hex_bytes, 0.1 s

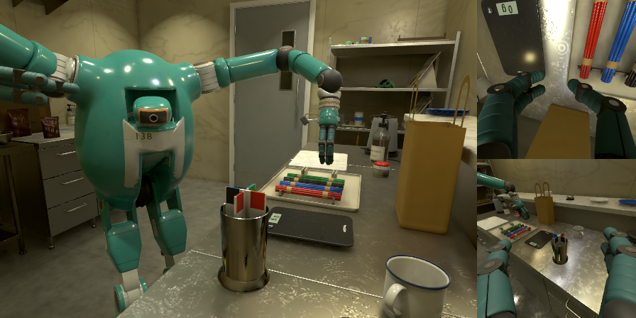R -265 0 435, 96 16 25, 25 1 -97, 126, tips 0 -75 146, 12 74 147, -12 74 147. L 266 195 849, -4 96 -29, 39 28 88, 32, tips 0 25 145, 12 -24 147, -12 -24 146. Base. Camera 350, 0 23 97, 100 -1 0

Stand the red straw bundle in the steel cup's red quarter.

8008008008008008000008008008008008008008008008007EA91285A8128347F9BFB800800800800800800800800800800800800
